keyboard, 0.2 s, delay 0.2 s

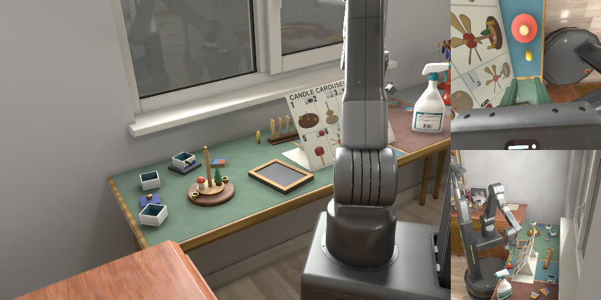R 376 538 1157, -18 98 -9, 47 1 -88, 30. Base. Camera 645, -4 43 90, 100 9 0

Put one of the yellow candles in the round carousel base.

> d1 f13 s1
